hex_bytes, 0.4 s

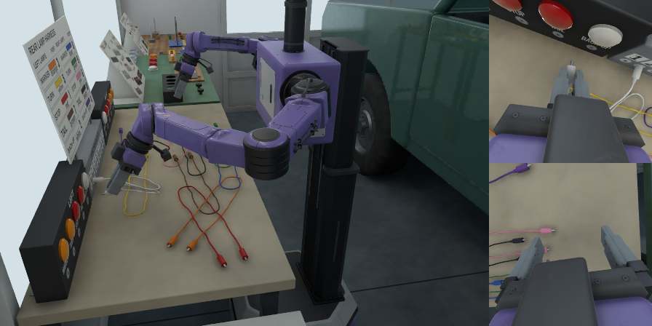R -270 506 1601, -42 91 -8, -18 0 98, 94. L -339 544 910, -53 83 -19, -35 -1 94, 12. Base. Camera 626, 0 46 89, 100 0 0

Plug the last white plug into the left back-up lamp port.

8008008008008008000008618CC9CE75F7EF913FEB800800800
